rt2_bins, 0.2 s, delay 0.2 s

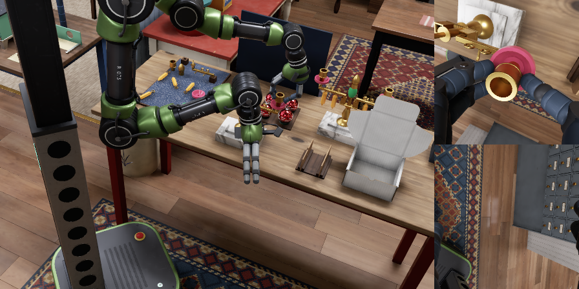R 343 -413 309, -17 -61 -77, -51 -62 60, 126, tips 0 -75 146, 12 74 147, -12 74 147. L 651 -48 246, -24 20 -95, 73 -61 -31, 27, tips 0 23 145, 12 -21 147, -12 -21 147. Base. Camera -175 -1187 1221, 34 67 -66, 91 -42 5

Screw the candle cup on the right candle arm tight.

0 128 128 128 128 128 128 0 128 128 128 128 128 128 128 128 128 127 128 127 128 130 47 235 128 130 128 128 125 128 128 130 128 128 128 128
